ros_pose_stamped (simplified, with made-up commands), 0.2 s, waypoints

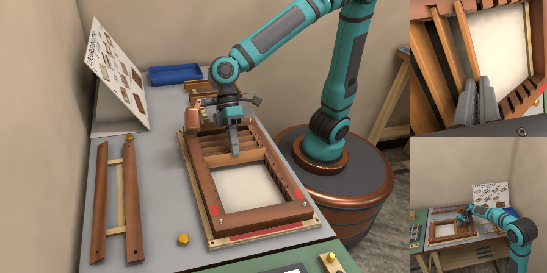R 602 356 57, -5 65 -76, -6 76 65, 5. Camera 793 966 607, -13 -77 -62, -99 16 2
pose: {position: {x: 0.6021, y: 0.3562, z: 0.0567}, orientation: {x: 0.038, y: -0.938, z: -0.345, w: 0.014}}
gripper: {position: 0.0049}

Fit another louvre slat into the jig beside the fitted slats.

pose: {position: {x: 0.6015, y: 0.3618, z: 0.0492}, orientation: {x: 0.038, y: -0.937, z: -0.346, w: 0.014}}
gripper: {position: 0.0000}
